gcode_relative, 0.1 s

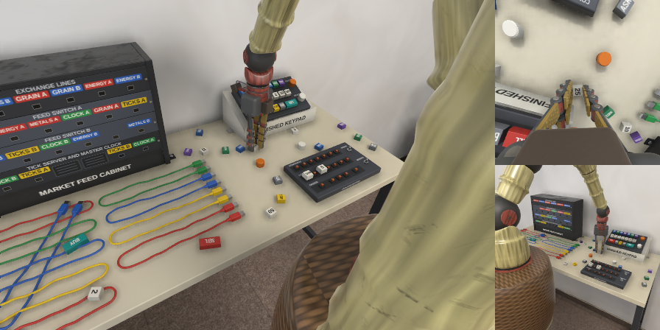R 647 19 24, -1 1 -100, -59 81 1, 22. Base. Camera -57 274 570, 72 -24 -65, -29 -96 3

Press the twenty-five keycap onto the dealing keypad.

G91 G1 X0.7 Y-0.5 Z1.1 A0.0 B0.0 C0.0 S15.5
